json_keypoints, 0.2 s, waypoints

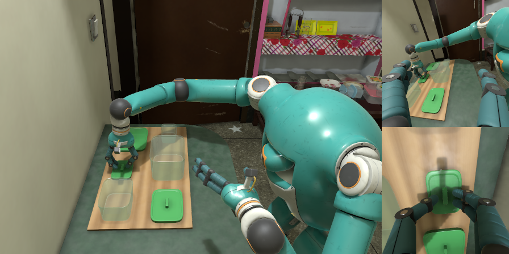R 605 -286 841, 7 -2 -100, 96 -29 7, 26, tips 0 -22 145, 12 22 146, -12 22 146. L 376 77 1053, -6 -100 -7, -95 8 -30, 126, tips 0 75 145, 12 -74 147, -12 -74 147. Base. Camera 675 637 1578, -29 -79 -53, -94 33 3
{"right": {"points": [596.6, -283.6, 960.5, 582.4, -279.7, 839.1, 626.6, -292.9, 842.3], "thumb": [0.0, -21.8, 145.2], "index": [11.5, 21.5, 146.1], "middle": [-11.5, 21.5, 146.1]}, "left": {"points": [383.8, 196.3, 1061.3, 306.9, 82.7, 1031.0, 445.8, 71.0, 1075.0], "thumb": [0.0, 75.2, 145.4], "index": [11.5, -74.1, 146.5], "middle": [-11.5, -74.1, 146.5]}, "base": [0.0, 0.0, 0.000]}

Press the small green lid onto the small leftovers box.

{"right": {"points": [596.7, -283.6, 954.5, 585.9, -280.7, 833.4, 623.1, -291.9, 836.1], "thumb": [0.0, -17.8, 145.2], "index": [11.5, 17.5, 146.1], "middle": [-11.5, 17.5, 146.1]}, "left": {"points": [383.8, 196.3, 1061.3, 307.0, 82.7, 1031.0, 445.8, 71.0, 1074.9]}}
